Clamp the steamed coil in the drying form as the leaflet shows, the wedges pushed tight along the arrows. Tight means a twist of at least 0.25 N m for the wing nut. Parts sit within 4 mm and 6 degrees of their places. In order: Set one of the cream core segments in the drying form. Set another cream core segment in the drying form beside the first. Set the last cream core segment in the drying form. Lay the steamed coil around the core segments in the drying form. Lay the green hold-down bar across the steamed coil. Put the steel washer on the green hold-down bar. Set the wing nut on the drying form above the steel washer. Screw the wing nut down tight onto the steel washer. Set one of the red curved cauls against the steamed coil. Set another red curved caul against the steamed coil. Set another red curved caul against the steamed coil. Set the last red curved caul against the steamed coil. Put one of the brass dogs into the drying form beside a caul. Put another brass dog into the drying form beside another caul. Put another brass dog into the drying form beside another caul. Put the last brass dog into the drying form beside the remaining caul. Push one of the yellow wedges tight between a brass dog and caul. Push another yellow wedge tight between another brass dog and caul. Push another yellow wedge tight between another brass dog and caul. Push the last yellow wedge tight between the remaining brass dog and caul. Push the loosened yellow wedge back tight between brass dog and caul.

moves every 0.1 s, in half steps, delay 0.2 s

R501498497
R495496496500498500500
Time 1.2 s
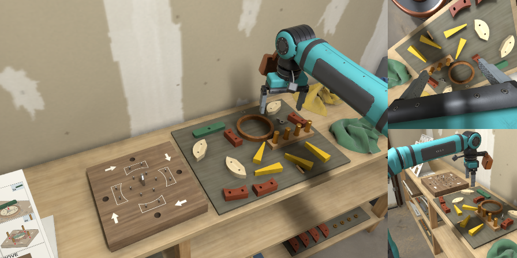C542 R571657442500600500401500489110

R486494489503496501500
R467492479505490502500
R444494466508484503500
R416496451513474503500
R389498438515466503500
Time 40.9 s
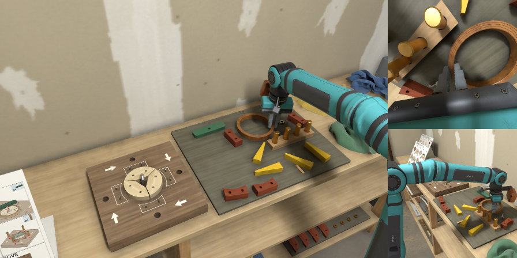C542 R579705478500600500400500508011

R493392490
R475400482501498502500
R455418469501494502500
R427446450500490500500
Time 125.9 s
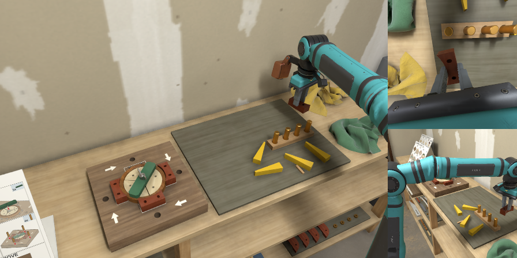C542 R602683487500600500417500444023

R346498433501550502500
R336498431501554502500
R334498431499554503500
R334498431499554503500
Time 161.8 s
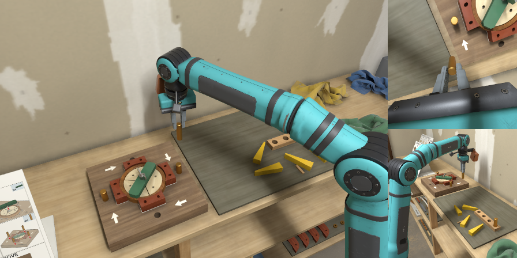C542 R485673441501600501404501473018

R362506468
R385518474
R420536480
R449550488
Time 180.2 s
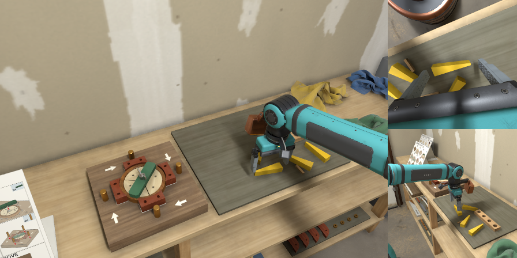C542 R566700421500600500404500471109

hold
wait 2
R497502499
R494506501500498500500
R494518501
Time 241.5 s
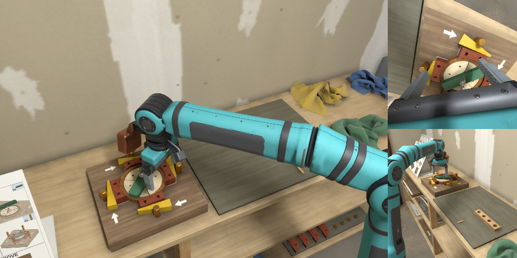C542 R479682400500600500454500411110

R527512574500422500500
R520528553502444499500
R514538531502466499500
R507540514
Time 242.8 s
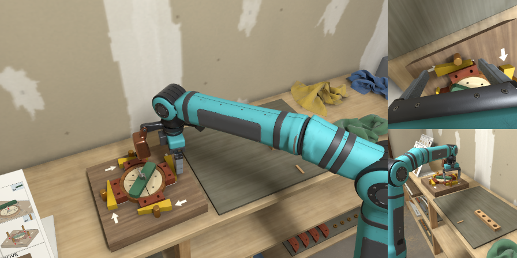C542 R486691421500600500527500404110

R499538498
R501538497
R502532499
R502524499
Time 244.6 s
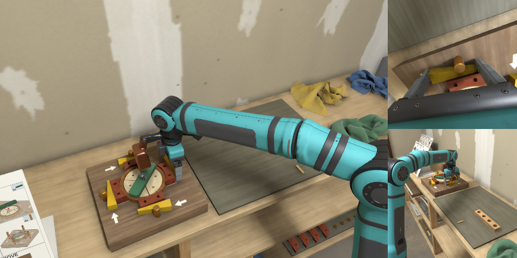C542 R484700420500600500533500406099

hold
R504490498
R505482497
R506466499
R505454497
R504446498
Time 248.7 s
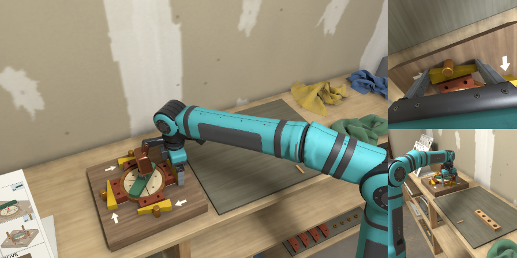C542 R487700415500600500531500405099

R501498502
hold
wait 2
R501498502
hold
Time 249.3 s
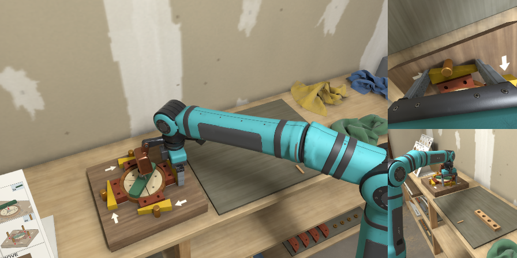C542 R487700415500600500531500405099

hold
R501498502501502502500
hold
R499498503
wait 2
R501498502
hold
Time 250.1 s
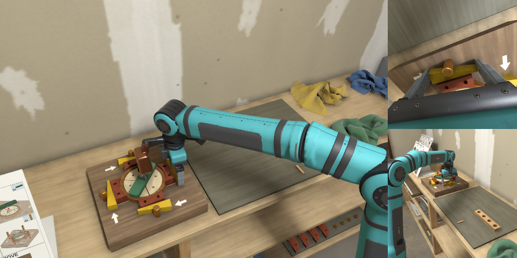C542 R486700416500600500530500405099

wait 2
R502498499500500500511
R502496499
R503486496
R503470496
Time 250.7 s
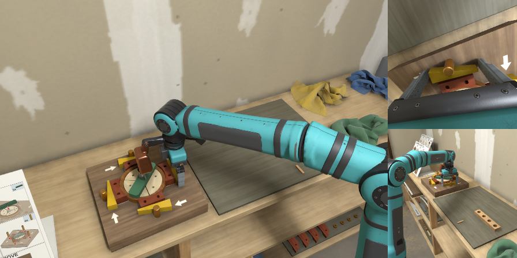C542 R486701416500600500530500405110

R503442496
R499418498
R492396493
R477386487
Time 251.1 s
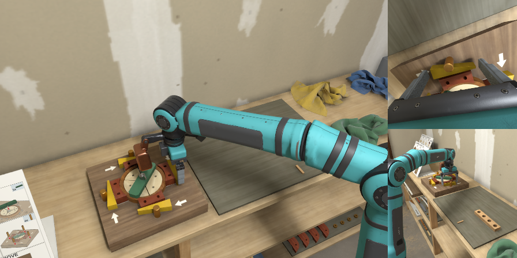C542 R486695416500600500530500405110

R453380475
R432380463
R422384457
R425394460
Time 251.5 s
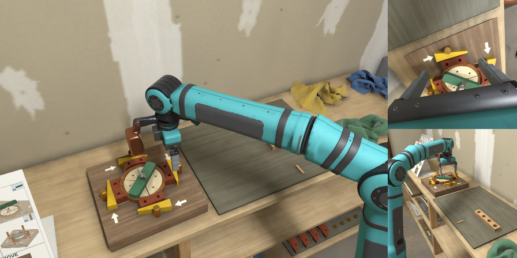C542 R483679414500600500530500405110

R446416469
R468440481
R487466489
hold
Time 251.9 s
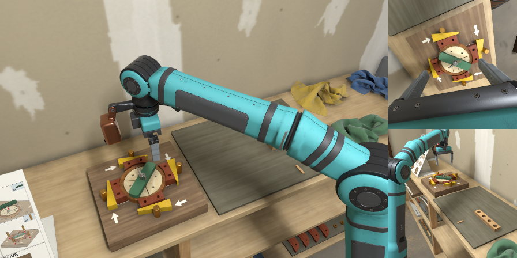C542 R470660408500600500530500405110

R501494497
hold
hold
hold
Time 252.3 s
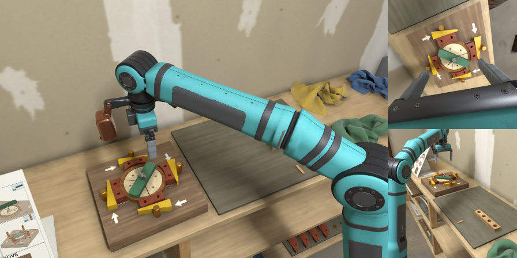C542 R469658407500600500530500405110

hold
hold
hold
hold
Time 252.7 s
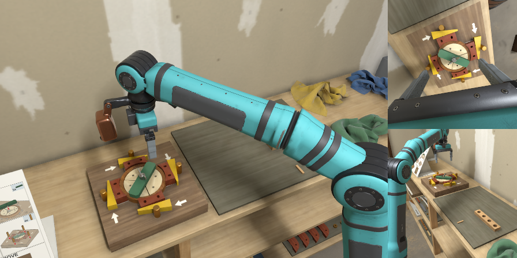C542 R469658407500600500530500405110

hold
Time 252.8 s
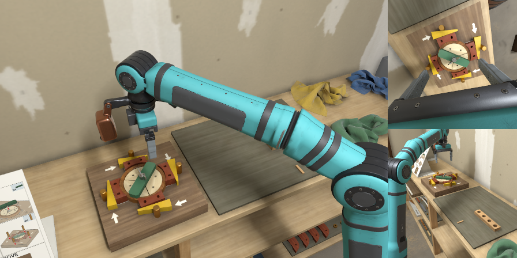C542 R469658407500600500530500405110

hold
hold
hold
hold
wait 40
done
